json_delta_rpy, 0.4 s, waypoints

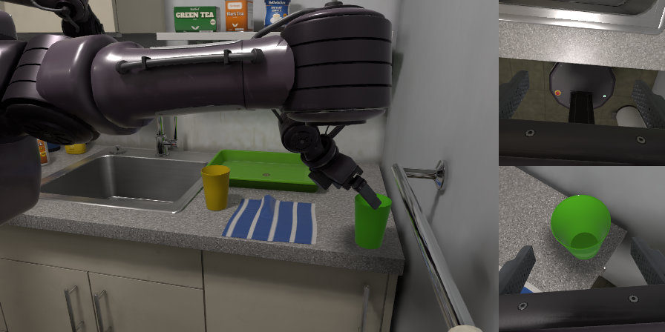R 448 -579 134, 44 -54 -72, -78 -62 -1, 102. L 498 47 252, 0 0 -100, 0 -100 0, 110. Camera -291 -531 441, 92 22 -33, 23 -97 0

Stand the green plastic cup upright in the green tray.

{"right": {"position": {"x": 2.8, "y": -3.2, "z": -3.6}, "rotation": {"roll": -0.9, "pitch": -0.2, "yaw": 0.7}}, "left": {"position": {"x": -0.6, "y": 3.7, "z": 0.5}, "rotation": {"roll": 0.2, "pitch": -0.1, "yaw": 0.0}}}
